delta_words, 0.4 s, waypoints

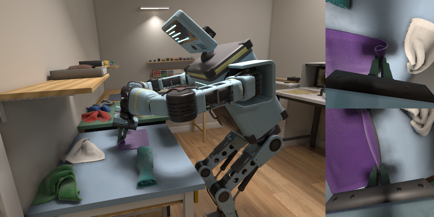R -251 365 994, -25 93 -26, -94 -30 -18, 8. L -221 366 847, -32 95 5, -93 -31 -18, 8. Base. Camera 1162, -1 25 97, 100 5 0

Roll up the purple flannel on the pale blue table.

R right 11 down 1 away 2 tipnear 3 tipleft 13 close 1 L right 12 down 1 away 2 tipnear 3 tipleft 13 close 3 B500500500
